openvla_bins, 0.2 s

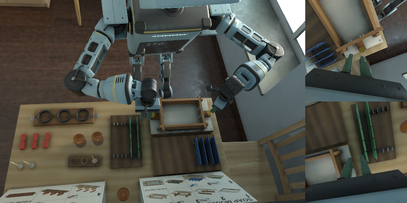R -33 78 1077, -9 64 77, -99 2 -13, 23. L 318 37 1130, -18 50 85, 56 -66 51, 22. Base. Camera 1914, 11 -45 -88

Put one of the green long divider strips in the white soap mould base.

108 155 125 107 128 126 54 126 142 115 123 109 107 50 128 128 128
